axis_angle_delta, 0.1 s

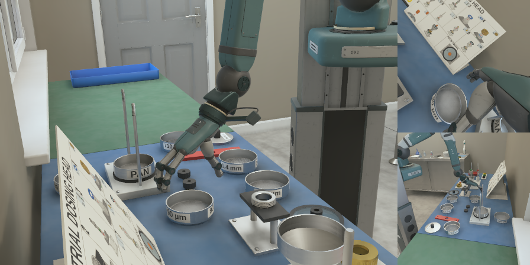R 389 -414 79, 4 -5 -100, 60 -80 7, 96, tips 16 -24 116, 21 118 116, 4 118 118. Base. Camera 1243 -325 494, -94 -8 -33, -7 100 -4

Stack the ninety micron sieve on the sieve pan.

position: 0.0 0.1 -1.3; rotation: 0.61 0.28 0.74 0.2; thumb: 0.0 0.0 0.0; index: 0.0 0.0 0.0; middle: 0.0 0.0 0.0
base: 0.0 0.0 0.0
